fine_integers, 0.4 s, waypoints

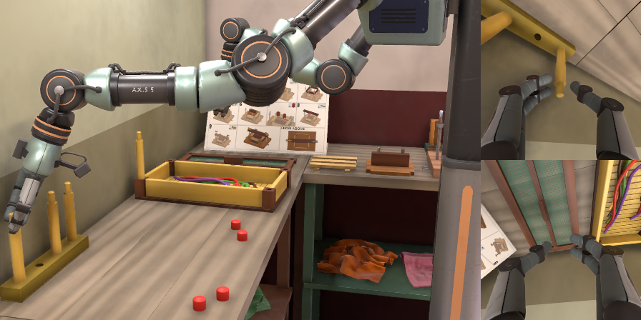R 571 -205 990, 17 0 -98, 0 100 0, 28, tips 0 -23 146, 12 22 147, -12 22 147. L 598 632 938, 33 26 -91, -62 79 0, 28, tips 0 23 146, 12 -22 147, -12 -22 147. Base. Camera -75 1340 1278, 35 -90 -26, -93 -36 0
57099,-20479,98955,23,29660,-4,2773,0,-2289,14568,1151,2184,14660,-1152,2204,14669,59843,63163,93761,-8900,25770,1954,2794,0,2326,14572,1151,-2163,14686,-1152,-2194,14653,0,0,0

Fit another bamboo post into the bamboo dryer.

57101,-20466,98952,21,29659,0,2767,0,-2286,14573,1151,2233,14702,-1152,2223,14692,59860,63192,92059,-8887,25759,1960,2817,0,2322,14577,1152,-2153,14691,-1151,-2267,14581,-2,-14,2
